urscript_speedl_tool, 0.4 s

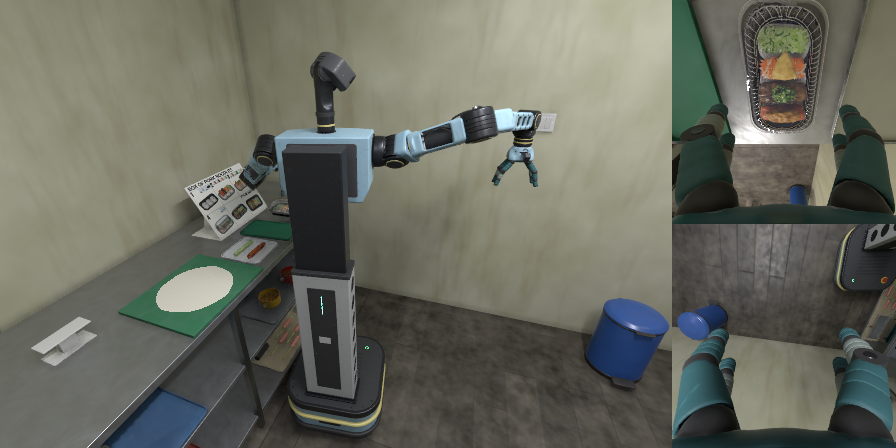R 645 443 1159, 0 100 0, -98 0 22, 112, tips 19 -66 131, 19 66 131, -19 66 131, -19 -66 131. L -278 630 1680, 0 100 1, 37 -1 93, 112, tips 19 66 131, 19 -67 131, -19 -66 131, -19 66 131. Base. Camera 1576, -2 45 89, 100 5 0

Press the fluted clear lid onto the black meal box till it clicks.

speedl(in_tool([0.000, 0.000, 0.000, 0.00, 0.00, 0.00]), a=5) # right
rq_move(0) # right
set_thumb([0.000, 0.000, 0.000]) # right
set_index([0.000, 0.000, 0.000]) # right
set_middle([0.000, 0.000, 0.000]) # right
set_ring([0.000, 0.000, 0.000]) # right
speedl(in_tool([0.000, 0.000, 0.000, 0.00, 0.00, 0.00]), a=5) # left
rq_move(0) # left
set_thumb([0.000, 0.000, 0.000]) # left
set_index([0.000, 0.000, 0.000]) # left
set_middle([0.000, 0.000, 0.000]) # left
set_ring([0.000, 0.000, 0.000]) # left
set_base([0.000, 0.000, 0.000])
